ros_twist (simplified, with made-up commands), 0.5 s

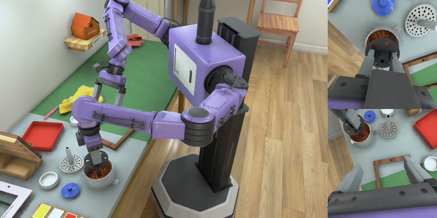R 473 25 189, 44 33 -83, 59 -80 0, 94. L 564 205 121, 0 0 -100, 2 -100 0, 38. Base. Camera 621 914 877, -31 -71 -63, -92 40 1

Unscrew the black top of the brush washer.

right_twist: {linear: {x: 0.000, y: 0.000, z: 0.000}, angular: {x: 0.00, y: 0.00, z: 0.00}}
right_gripper: {position: 0.094}
left_twist: {linear: {x: -0.002, y: 0.000, z: 0.000}, angular: {x: 0.00, y: 0.00, z: 0.99}}
left_gripper: {position: 0.000}
cmd_vel: {linear: {x: 0.000, y: 0.000}, angular: {z: 0.000}}
